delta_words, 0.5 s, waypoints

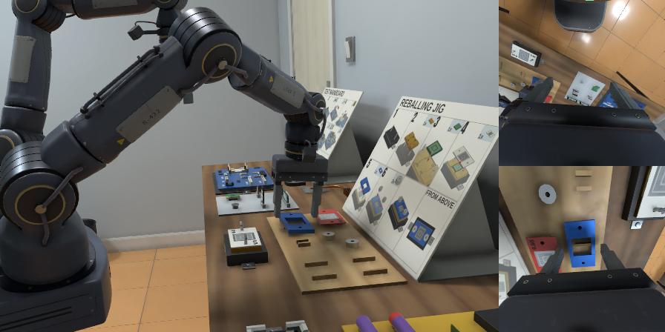R 83 307 1025, -11 99 5, -98 -10 -17, 72. L -165 55 1132, 0 100 0, -48 0 88, 110. Camera 349, -1 19 98, 100 6 0

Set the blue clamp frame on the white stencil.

R left 2 down 16 away 1 tipaway 0 close 40 L right 0 tipaway 0
